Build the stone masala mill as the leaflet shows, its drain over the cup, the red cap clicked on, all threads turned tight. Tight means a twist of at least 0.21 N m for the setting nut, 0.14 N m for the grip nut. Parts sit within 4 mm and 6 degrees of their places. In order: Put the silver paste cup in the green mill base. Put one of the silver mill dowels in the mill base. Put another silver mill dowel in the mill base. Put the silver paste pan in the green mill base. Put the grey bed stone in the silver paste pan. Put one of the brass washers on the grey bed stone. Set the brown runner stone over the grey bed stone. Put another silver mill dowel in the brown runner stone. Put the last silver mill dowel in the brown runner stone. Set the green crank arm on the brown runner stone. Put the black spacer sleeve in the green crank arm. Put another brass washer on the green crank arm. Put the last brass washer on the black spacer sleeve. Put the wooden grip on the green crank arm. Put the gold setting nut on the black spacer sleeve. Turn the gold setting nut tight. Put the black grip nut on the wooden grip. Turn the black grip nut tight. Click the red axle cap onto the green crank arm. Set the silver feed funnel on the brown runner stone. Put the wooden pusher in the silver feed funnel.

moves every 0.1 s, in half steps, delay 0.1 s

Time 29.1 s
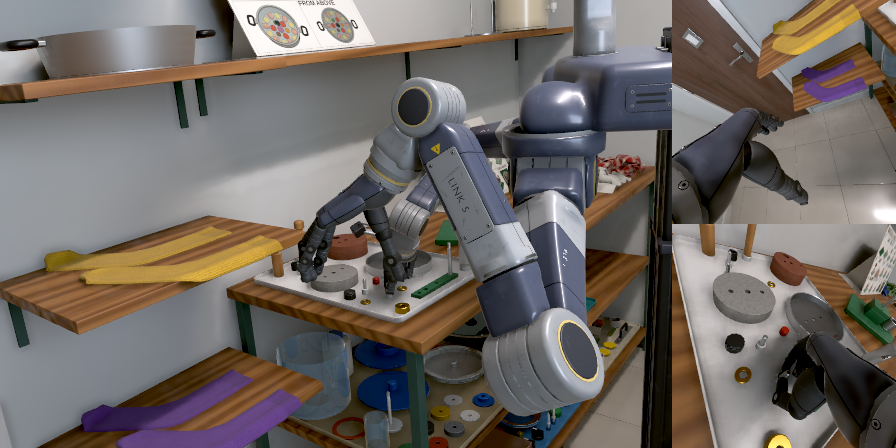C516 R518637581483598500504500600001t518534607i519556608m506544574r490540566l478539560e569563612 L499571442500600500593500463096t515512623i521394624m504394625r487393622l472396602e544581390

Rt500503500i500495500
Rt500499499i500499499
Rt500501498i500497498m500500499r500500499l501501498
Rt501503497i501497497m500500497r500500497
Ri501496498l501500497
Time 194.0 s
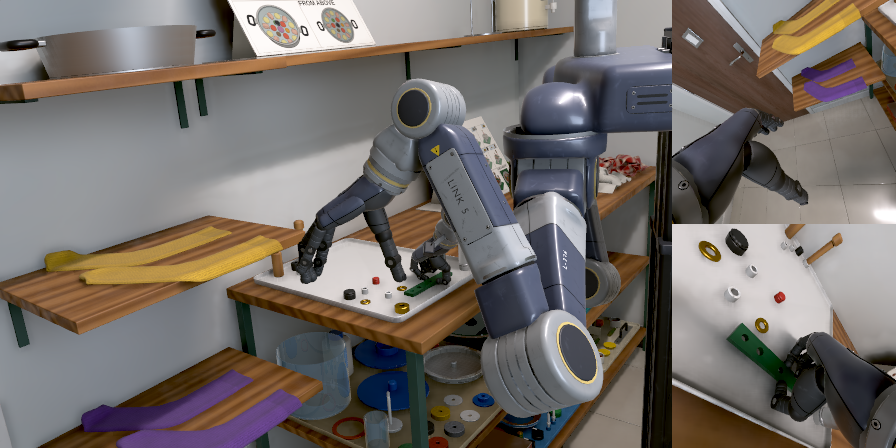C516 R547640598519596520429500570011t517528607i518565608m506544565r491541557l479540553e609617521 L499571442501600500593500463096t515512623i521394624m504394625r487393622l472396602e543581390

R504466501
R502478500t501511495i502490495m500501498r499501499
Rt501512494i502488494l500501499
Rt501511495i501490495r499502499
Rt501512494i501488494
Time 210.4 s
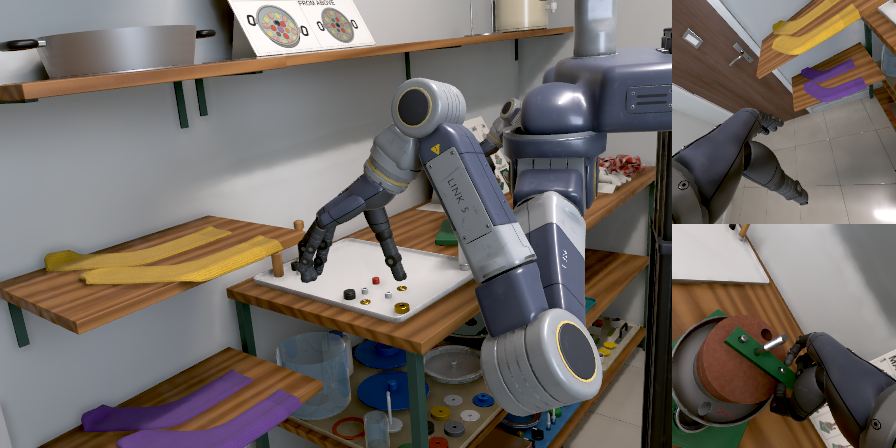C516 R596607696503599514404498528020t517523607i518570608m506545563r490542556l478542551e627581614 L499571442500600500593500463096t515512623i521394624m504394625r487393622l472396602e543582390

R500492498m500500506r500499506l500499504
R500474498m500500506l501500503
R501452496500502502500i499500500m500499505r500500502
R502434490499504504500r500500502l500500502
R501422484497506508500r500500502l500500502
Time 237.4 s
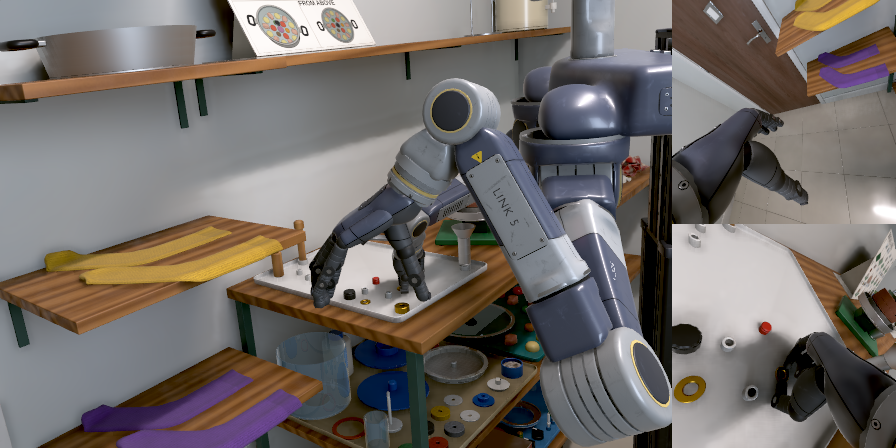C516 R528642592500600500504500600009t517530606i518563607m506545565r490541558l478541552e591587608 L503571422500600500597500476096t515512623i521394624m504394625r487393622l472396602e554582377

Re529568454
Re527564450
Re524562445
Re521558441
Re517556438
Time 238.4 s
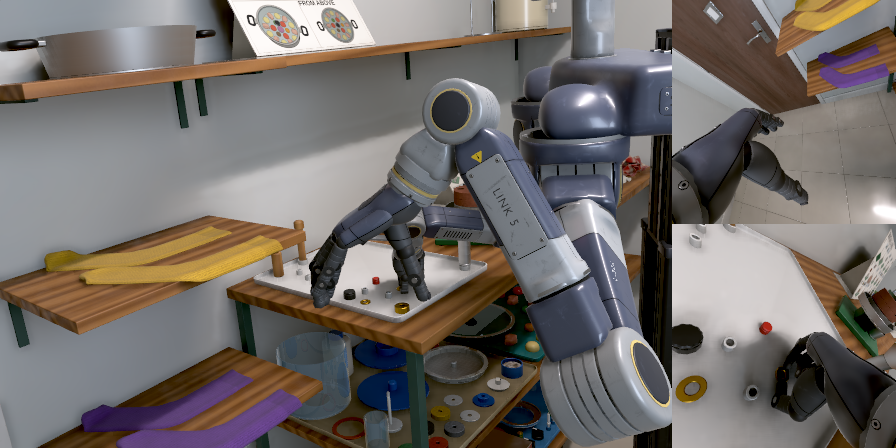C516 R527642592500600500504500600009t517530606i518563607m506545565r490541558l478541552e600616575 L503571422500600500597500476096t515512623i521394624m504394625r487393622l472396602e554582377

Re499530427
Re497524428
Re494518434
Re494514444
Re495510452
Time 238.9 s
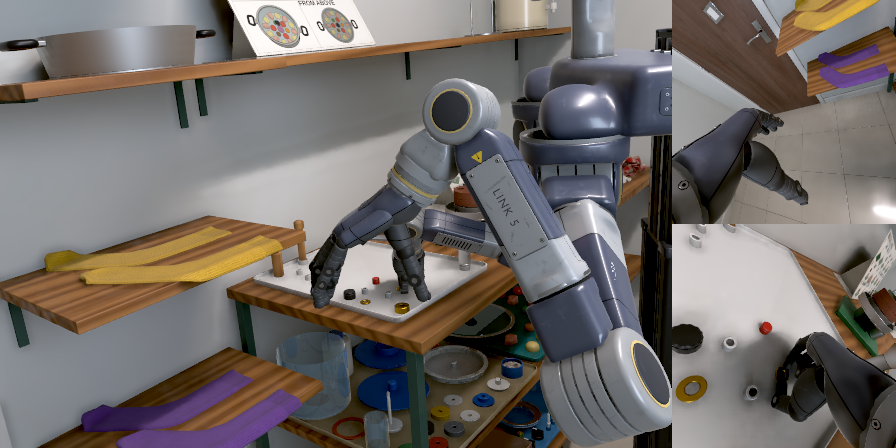C516 R527642592500600500504500600009t517530606i518563607m506545565r490541558l478541552e598622558 L503571422500600500597500476096t515512623i521394624m504394625r487393622l472396602e554582377

Re495506460
Re496504467
Re497504473
hold
Re497502481
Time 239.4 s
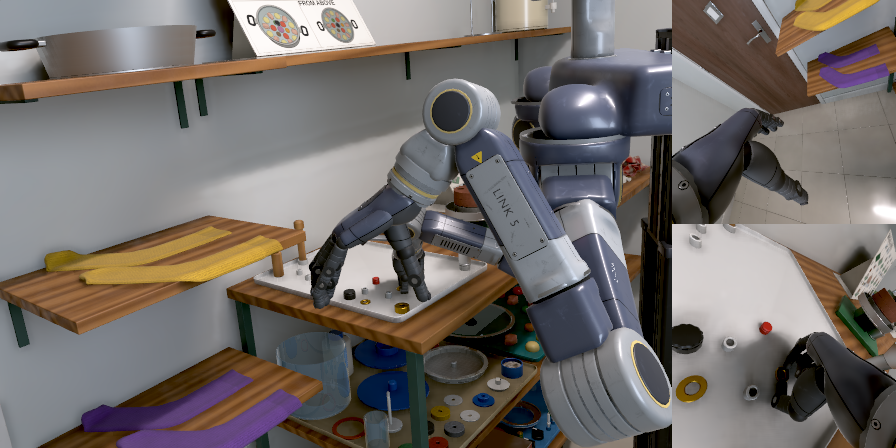C516 R527642592500600501504499600009t517530606i518563607m506545565r490541558l478541552e597623551 L503571422500600500597500476096t515512623i521394624m504394625r487393622l472396602e554582377

R504504501
R504498503e497502485
R507484507e491502492
R513466517
R529452542500496502500
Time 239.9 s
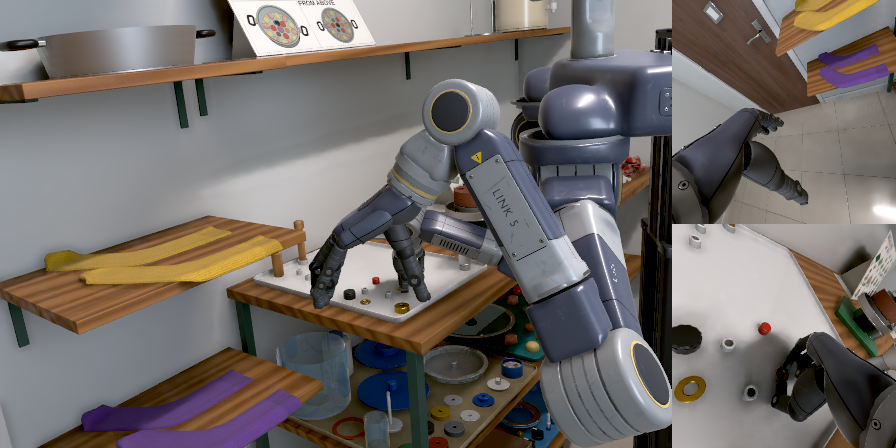C516 R528639592500600500503500600009t517530607i518563608m506545565r490541558l478541552e595623548 L503571422500600500597500476096t515512623i521394624m504394625r487393622l472396602e554582377

R541448564500494502500
R550444580500494500500
R557442590500494500500
R558442592500494500500
R558442592500494500500
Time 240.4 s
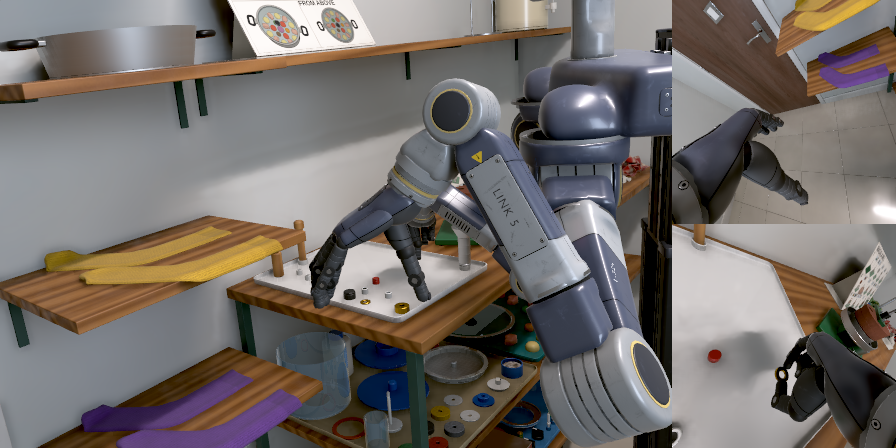C516 R540624612500600500498500600009t517530607i518563608m506545565r490541558l478541552e592622554 L503571422500600500597500476096t515512623i521394624m504394625r487393622l472396602e554582377

R560442592500494500500
R560444592502494500500
R560446592502494500500e494474576
R560446592500494500500
R560446592500496500500
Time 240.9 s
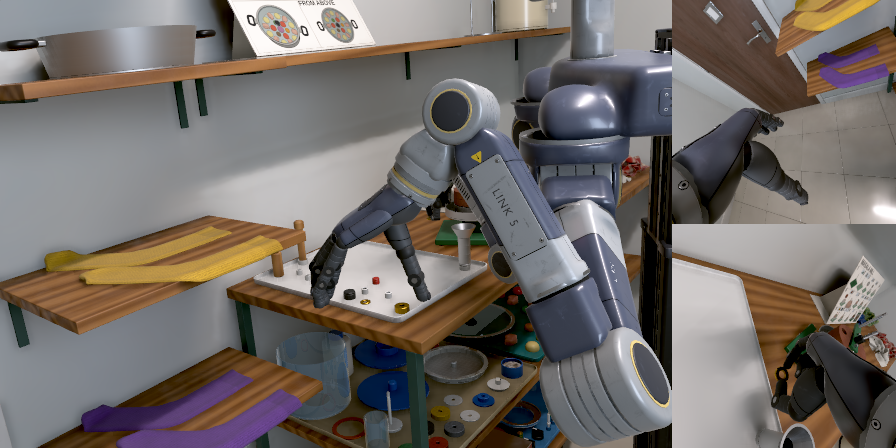C516 R558607640500600499492501600009t517530607i518563608m506545565r490541558l478541552e588616574 L503571422500600500597500476096t515512623i521394624m504394625r487393622l472396602e554582377

R560448592502496500500
R562450593502494500500
R562448593502494500500
R560448594502494500500
R560452594502496500500
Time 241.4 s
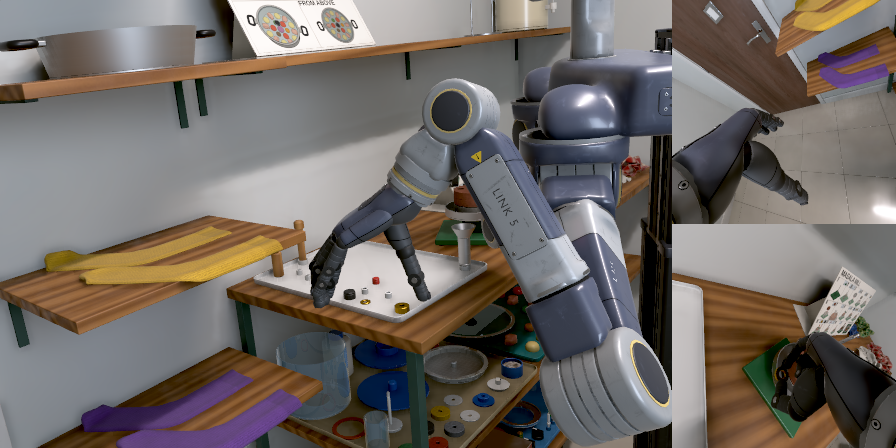C516 R575593667500600499486500599009t517530607i518563608m506545565r490541558l478541552e590602595 L503571423500600500597500476096t515512623i521394624m504394625r487393622l472396602e554582377

R562454595502496500500
R562454595502494500500e534428559
R562456595502494498500
R562460595502496498500
R560468592502496500500
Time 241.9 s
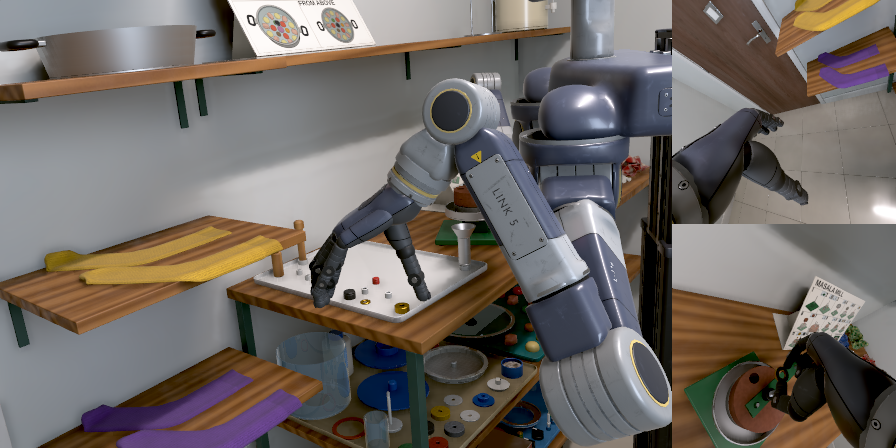C516 R590582691500600499481501598009t517530607i518563608m506545565r490541558l478541552e598580611 L504571423500600500597500476096t515512623i521394624m504394625r487393622l472396602e554582377

R554480583502494500500
R540498560
R526512537
R513522519
R503520505
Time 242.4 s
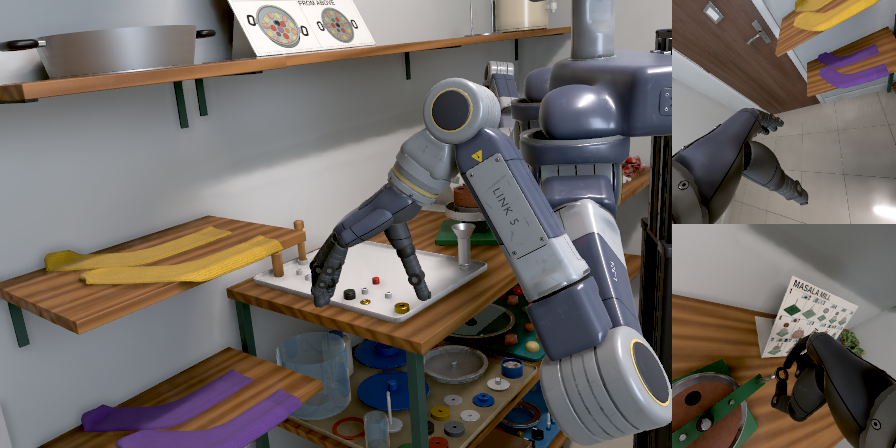C516 R601581708500600499478501598009t517530607i518563608m506545565r490541558l478541552e603566616 L503571423500600500597500476096t515512623i521394624m504394625r487393622l472396602e554582377

R500512500502500500500
hold
hold
hold
hold
hold
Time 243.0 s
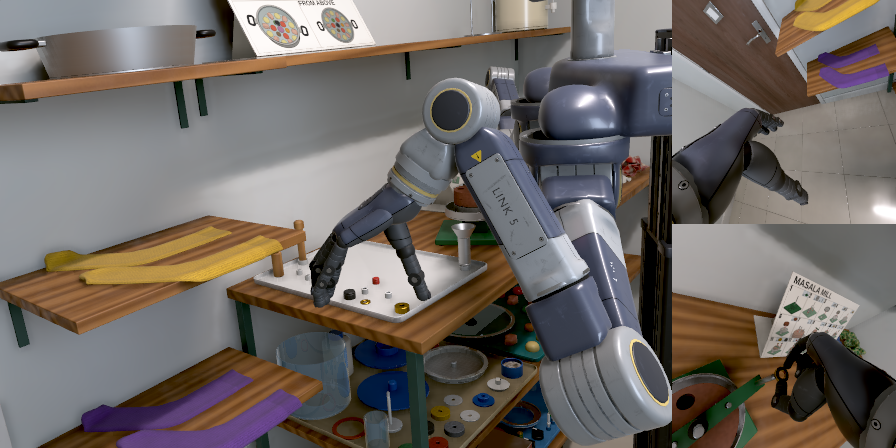C516 R601583708500600500478500598009t517530607i518563608m506545565r490541558l478541552e603567616 L503571423500600500597500476096t515512623i521394624m504394625r487393622l472396602e554581377

R501498496
hold
hold
R501502496
R499508496
R498510498
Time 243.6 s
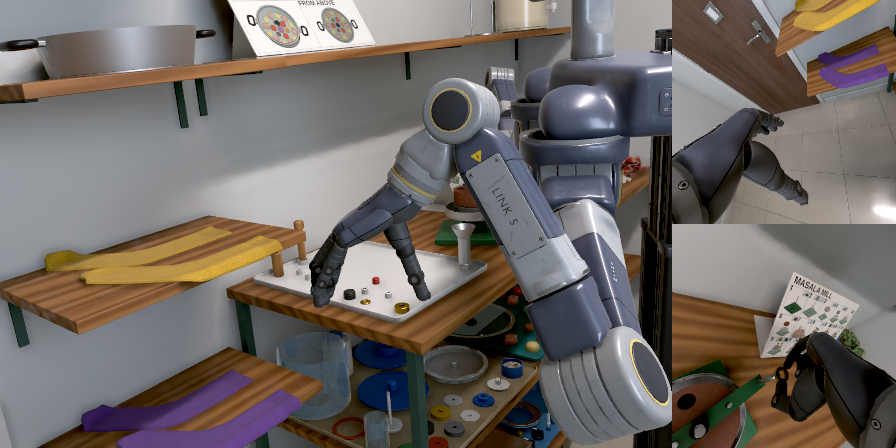C516 R600584708500600500478500598009t517530607i518563608m506545565r490541558l478541552e603569616 L503571423500600500597500476096t515512623i521394624m504394625r487393622l472396602e554581377

R500508498
R502504498
hold
hold
hold
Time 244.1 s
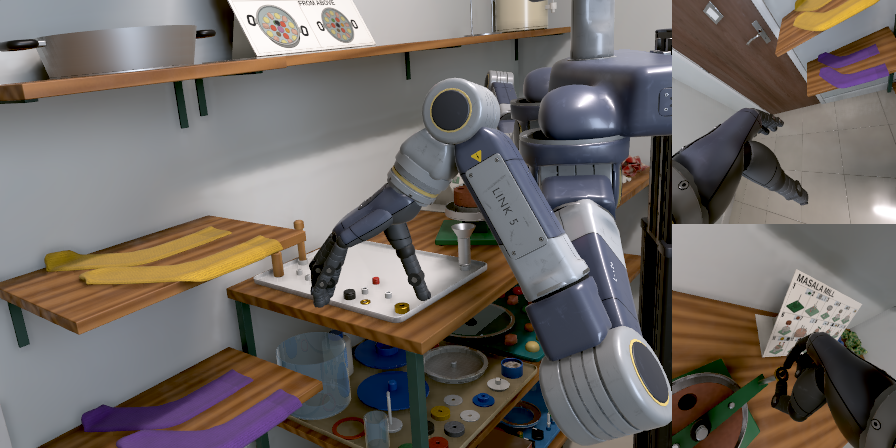C516 R600585708500600500478500598009t517530607i518563608m506545565r490541558l478541552e603569615 L503571423500600500597500476096t515512623i521394624m504394625r487393622l472396602e554582377

R502508498498500510500
R504520499496500520500
R507528497493500525500
R507532497492500531500
R504536499494500533500
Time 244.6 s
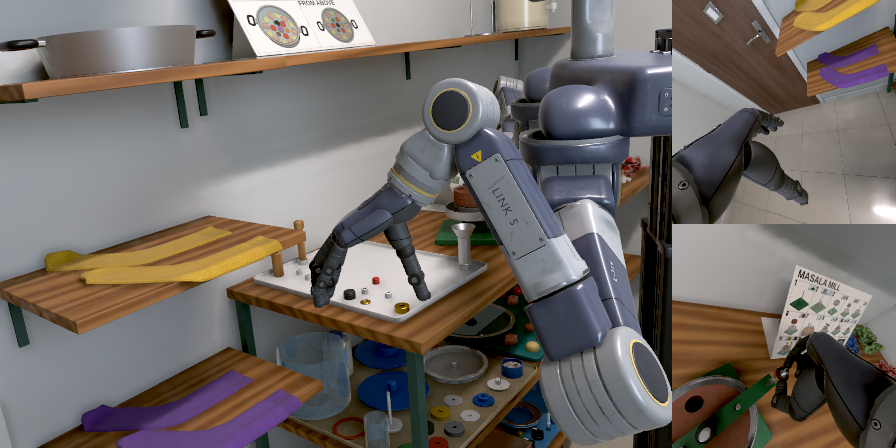C516 R600591708481598495478500597009t517530607i518563608m506545565r490541558l478541552e605569615 L503571423500600500597500476096t515512623i521394624m504394625r487393622l472396602e554582377

R502538498494500531500
R504538499496500524500
R502538498497500514500
R503536496
R503532496
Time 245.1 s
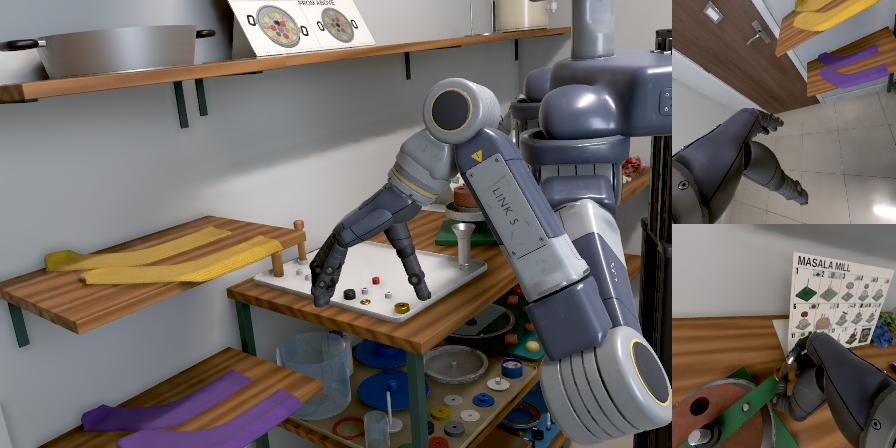C516 R600603708464593492477500597009t517530607i518563608m506545565r490541558l478541552e608571614 L503571423500600500597500476096t515512623i521394624m504394625r487393622l472396602e554582377

R502516498
R500504498
hold
hold
hold
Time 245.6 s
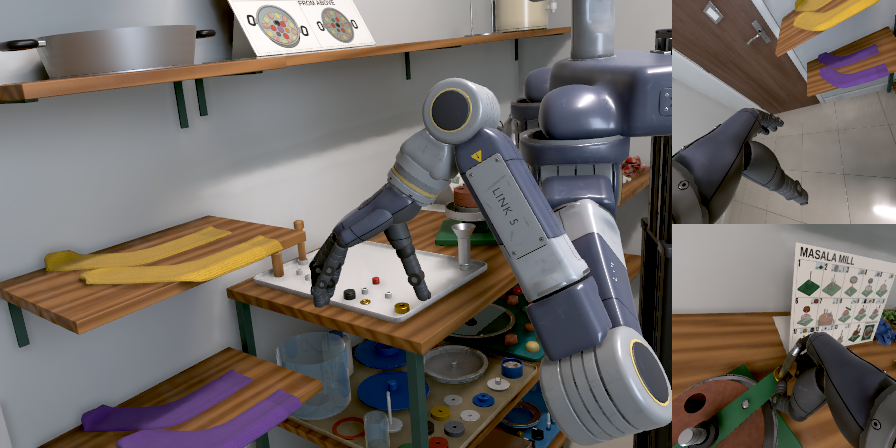C516 R600605708464593492478500597009t517530607i518563608m506545565r490541558l478541552e608572614 L503571423500600500597500476096t515512623i521394624m504394625r487393622l472396602e554582377

R502498498500500502500t500501500i500497499
Rt501500500i500499500
Rt500498500i500502500
R500498498500502500500t500496501i500504500
R500498498500500500500t499494501i499507500m500500501r500500501l500499501
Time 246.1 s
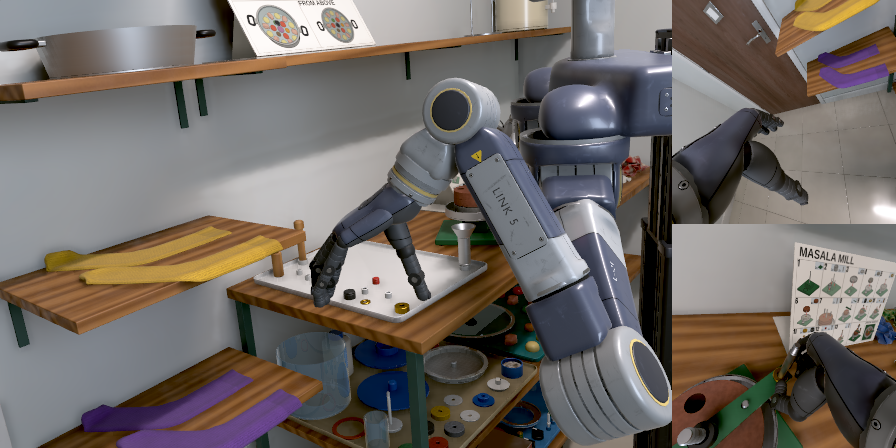C516 R600605708463593492478500598012t518528607i518565608m506545565r490541558l478541552e608572614 L503571423500600500597500476096t515512623i521394624m504394625r487393622l472396602e554581377

Rt499497500m500499505r500498503l500498504
Rm500500506r500499506l500499503
R504494499500502500500t500500499m500500506l500500503
R510480500m500500504r500501503l500500503
R516460499500498500500t500499499m500499503r500500502l501500502
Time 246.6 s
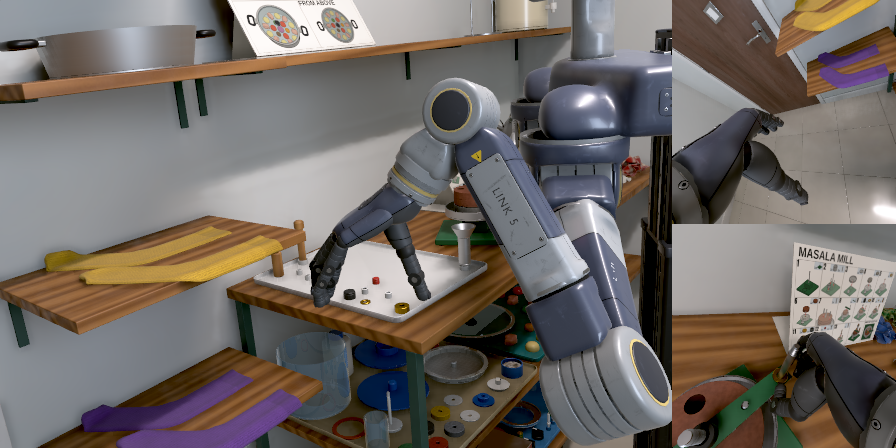C516 R601602708463593492478500598018t517524607i517570608m506544573r490541564l478540558e608570614 L503571423500600500597500476096t515512623i521394624m504394625r487393622l472396602e554582377

R525442494r500500502
R531428487502494498500t500499500l501500501
R530412471503488496500r500500501
R519406453501482494500
R495426430501476492500l500499501
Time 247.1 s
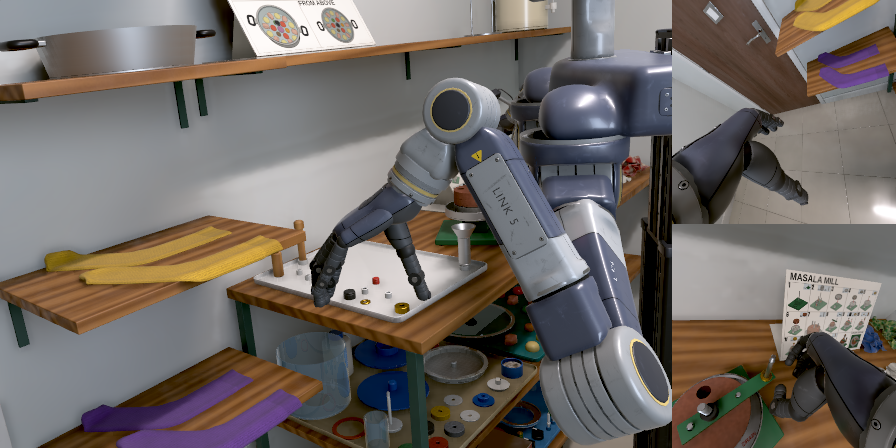C516 R607583702467594490470500595018t517523606i517570608m506543574r490540566l479540559e612563616 L504571423500600500597500476096t515512623i521394624m504394625r487393622l472396602e554581377

R469452411501472492500
R449480403501470492500
R437498399503470492500
R431510400503470494500
R429518402501472494500e467568470
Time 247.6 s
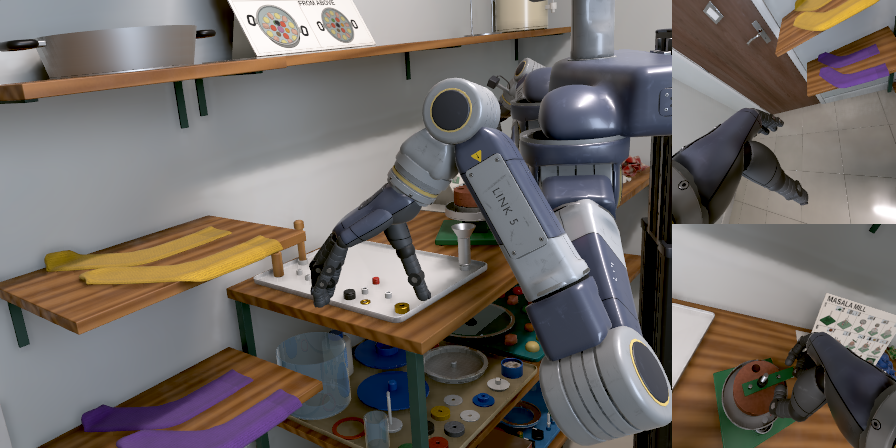C516 R592578674478597487444499583018t517523606i517570608m506543574r490540566l478539559e603581611 L503571423500600500597500476096t515512623i521394624m504394625r487393622l472396602e554581377

R428524404501474494500e493568460
R426530405503474494500e519568453
R425534407503476496500e523564451
R425538407501476496500e509556453
R423538409503476496500e504550454
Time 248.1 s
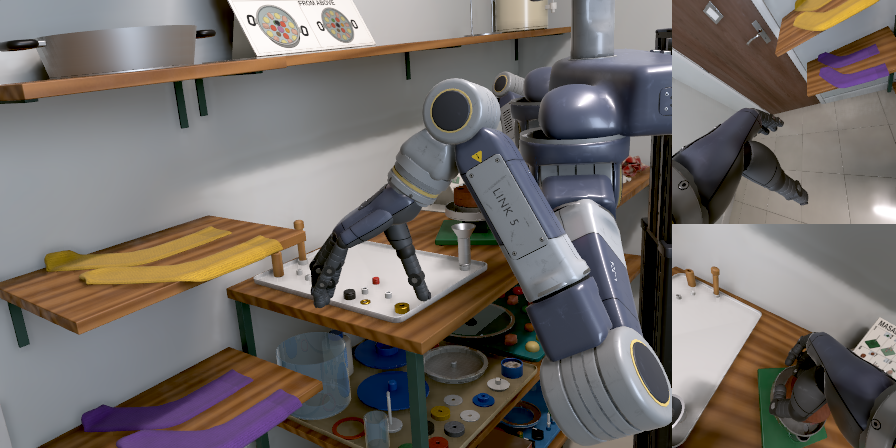C516 R574586652487598486429500570018t517523606i517570608m506543574r490540566l478539559e604598599 L504571423500600500597500476096t515512623i521394624m504394625r487393622l472396602e554581377

R423540411502478498500e517544452
R422542413502478498500e509542453
R422542413504478499500e486540453
R424544413504478499500e477540449
R424546415504478499500
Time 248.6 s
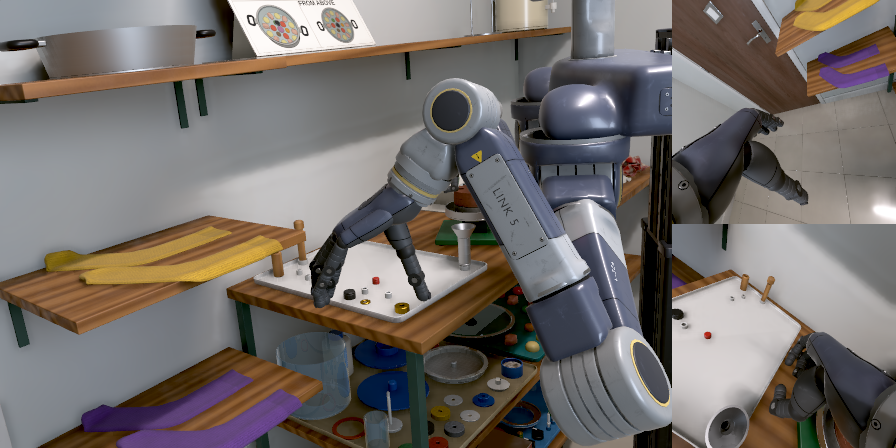C516 R551599626493599489415500552018t517523606i517570608m506543574r490540566l478539559e603610586 L503571423500600500597500476096t515512623i521394624m504394625r487393622l472396602e554581377

R426546417505480497500
R426546417505480497500
R426548417504480499500
R427548420504480499500
R427550422506480499500
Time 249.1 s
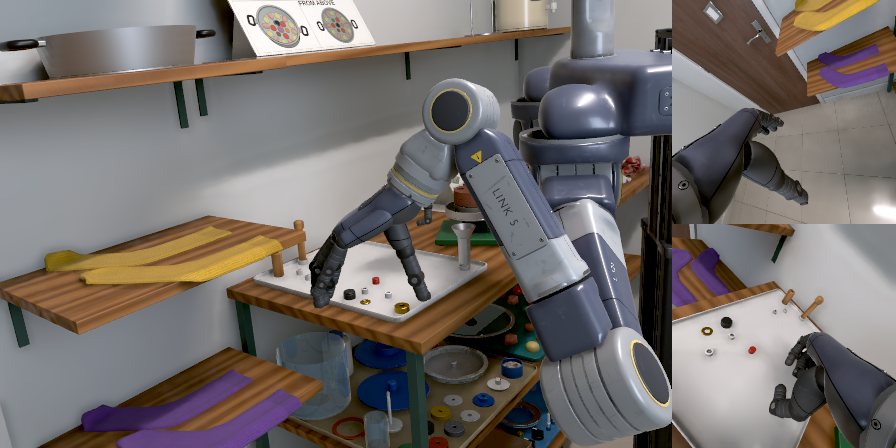C516 R530612603498600493406501535018t517523606i517570608m506543574r490540566l478539559e597618571 L503571422500600500597500476096t515512623i521394624m504394625r487393622l472396602e554581377

R427550422506480499500
R427552422506480499500
R429554422506480499500
R434552429506482501500
R440548438504484501500
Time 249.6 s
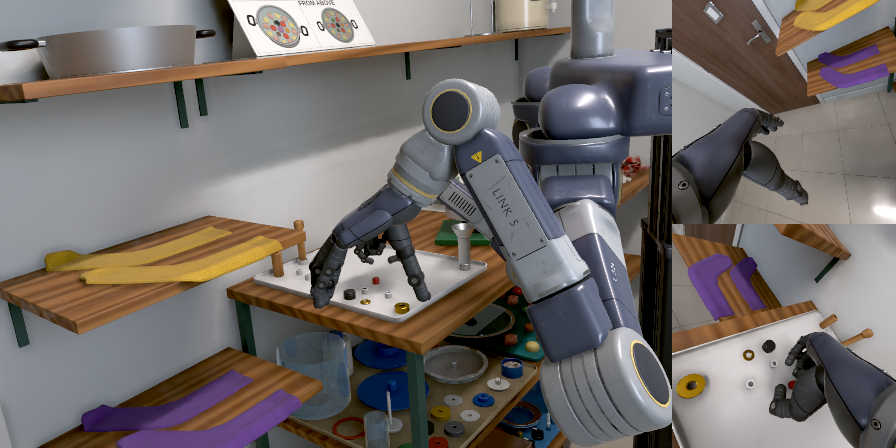C516 R512626584500600499402500518018t517523606i517570608m506543574r490540566l478539559e595621561 L503571422500600500597500476096t515512623i521394624m504394625r487393622l472396602e554582377

R456540453502488500500
R471530470
R486516485502498502500
hold
hold
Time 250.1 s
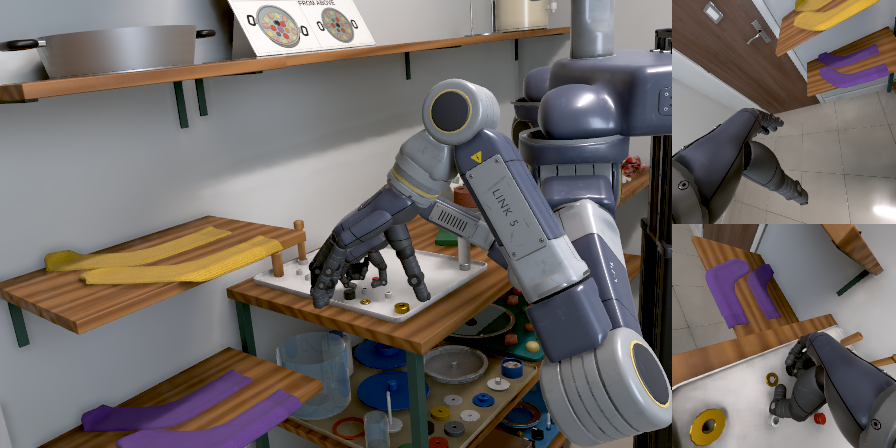C516 R504633577500600500401500512018t517523606i517570608m506543574r490540566l478539559e594621559 L503571422500600500597500476096t515512623i521394624m504394625r487393622l472396602e554582377

hold
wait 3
R504500503
hold
R502500502
hold
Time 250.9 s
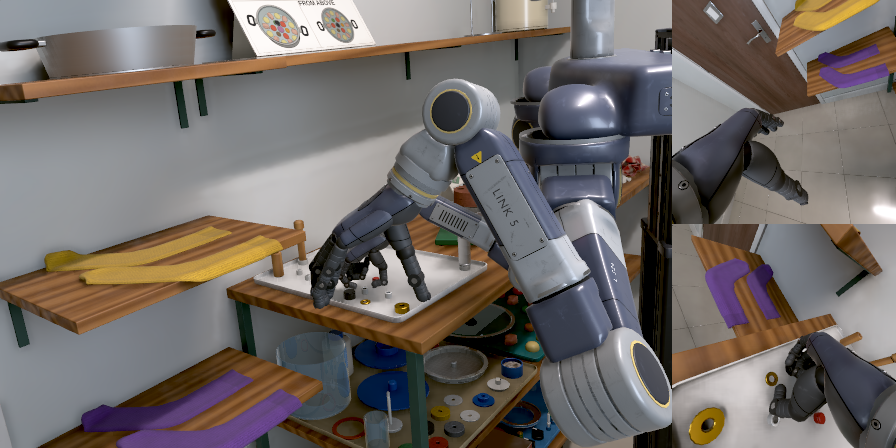C516 R504633577500600500401500512018t517523606i517570608m506543574r490540566l478539559e594621559 L503571422500600500597500476096t515512623i521394624m504394625r487393622l472396602e554582377

hold
R502512500
R502526502
R502530502
R502528502
R502526500
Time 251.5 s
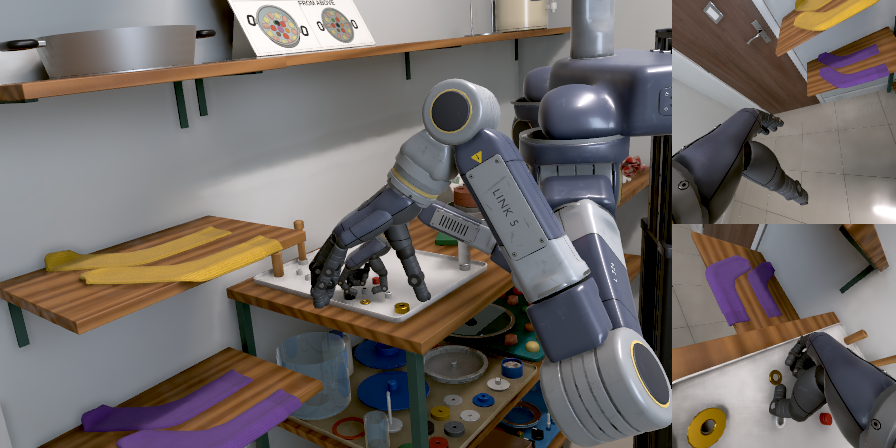C516 R504638577500600500401500512018t517523606i517570608m506543574r490540566l478539559e596622555 L503571422500600500597500476096t515512623i521394624m504394625r487393622l472396602e554582377

R502522500
R504514501
Ri500501500
Ri500501500
R502502500t500504500i500496500
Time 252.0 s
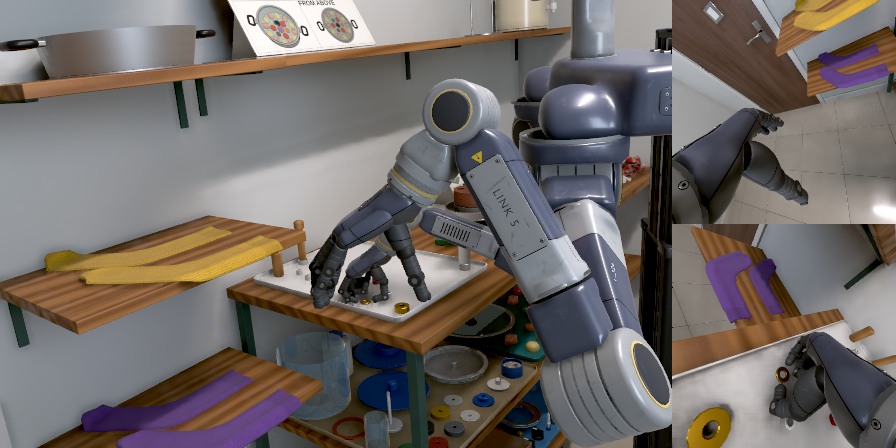C516 R504642577500600500401499512018t517523606i517570607m506543574r490540566l478539559e597622553 L503571422500600500597500476096t515512623i521394624m504394625r487393622l472396602e554582377

Rt500505500
Ri500496501
Ri500496501
Rt501502500i501496501
Rt501502500i501495500
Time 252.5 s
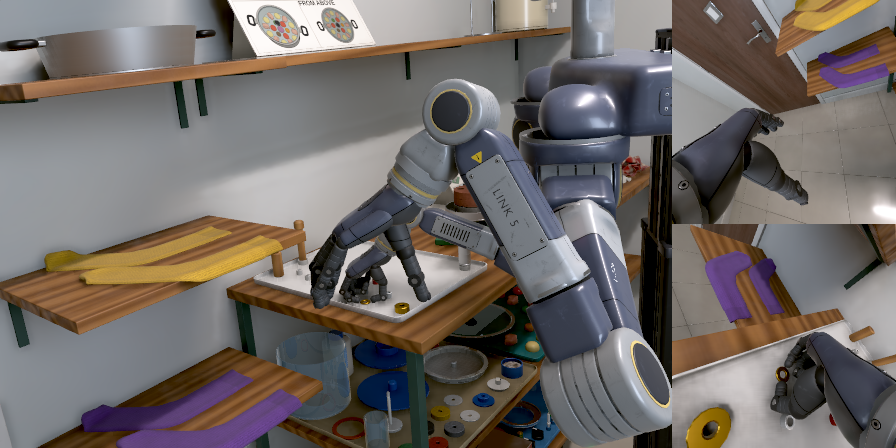C516 R504642578500600500401500512010t517528606i518564607m506543574r490540566l478539559e597622553 L503571422500600500597500476096t515512623i521394624m504394625r487393622l472396602e554582377

Rt500503500i500498500
Rt500500499
Rt500502498i500497498m500500497r500500497l501500498
hold
Rt500504499i500496499m500500497r500500497l501500497
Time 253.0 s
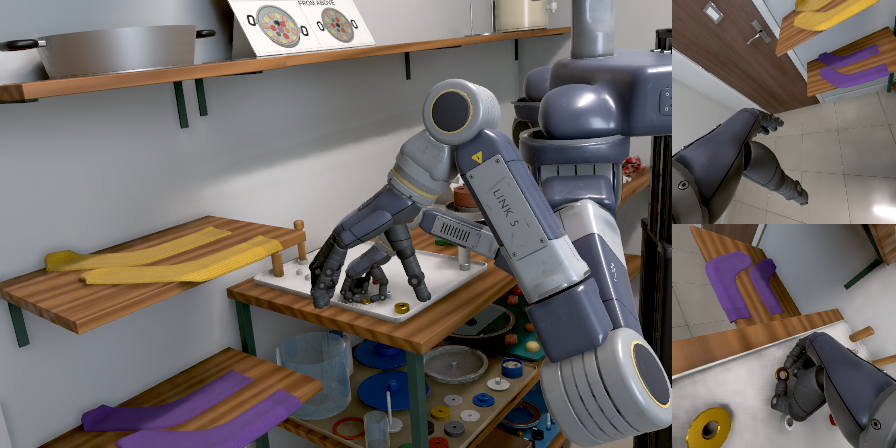C516 R504642578500600500401500512009t518529606i518563607m506543572r490540564l479539558e597622553 L503571422500600500597500476096t515512623i521394624m504394625r487393622l472396602e554582377

Rt500503499m500500497r500500497
Ri501495499m500500497l501500498
Rm500500497r500500497l500500498
hold
R502500500m500500497r500501498l500501498
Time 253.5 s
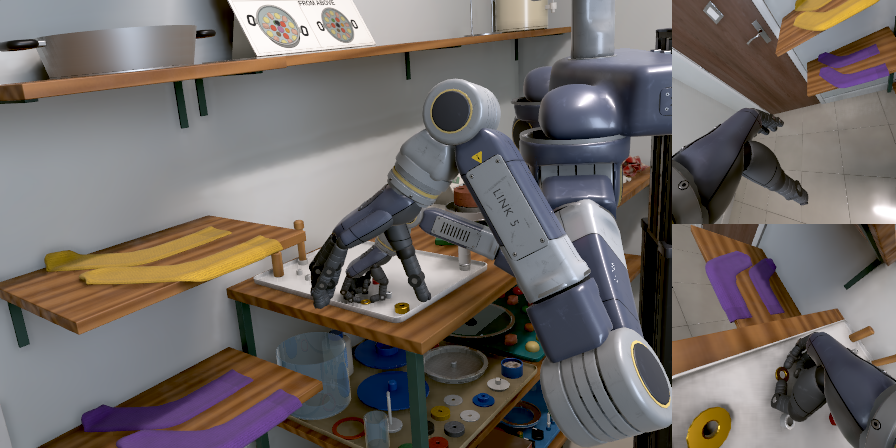C516 R504642578500600500401500512009t518530606i518563608m507543567r490540560l479539554e597622553 L503571422500600500597500476096t515512623i521394624m504394625r487393622l472396602e554582377

R505486505
R512468512498502500500
R528456534500504500500m500501499r500501499l500501499
R545452555500504500500
R560448570500506500500
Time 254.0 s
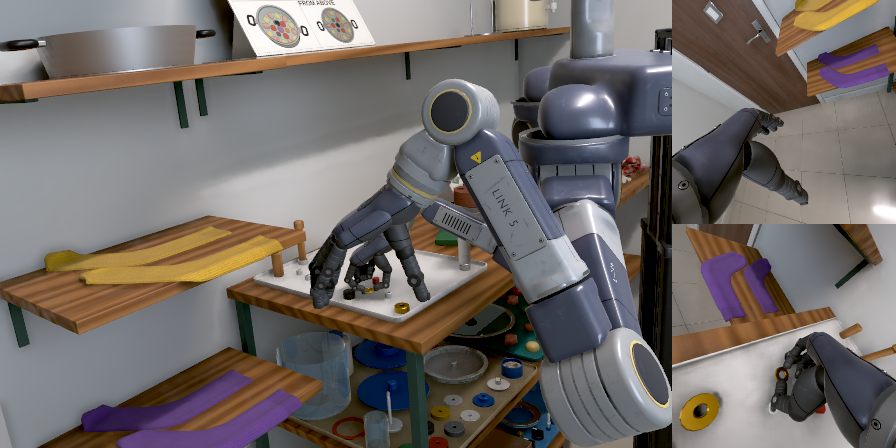C516 R510633585500600500401500515009t518530606i518563608m507544564r490541558l478541553e596622556 L503571422501600500597500476096t515512623i521394624m504394625r487393622l472396602e554582377

R567446579500506500500r500501499e505494538
R570446584498506500500
R572446586498506500500
R572448584500506500500
R572450584500506498500
